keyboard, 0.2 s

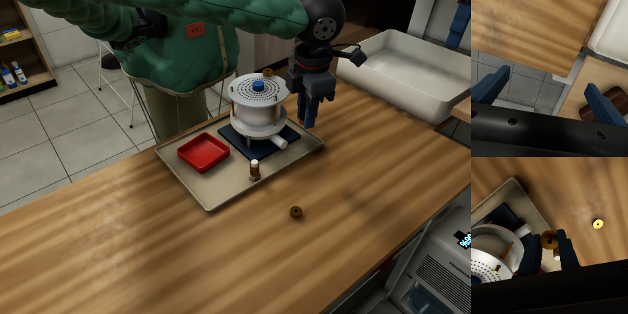R 126 445 583, 0 100 1, 28 1 -96, 23. L 409 282 613, 0 100 0, 75 0 67, 110. Camera 604, -3 69 73, 100 5 0

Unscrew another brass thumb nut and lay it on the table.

R> d4 f38 s5 e21 x10
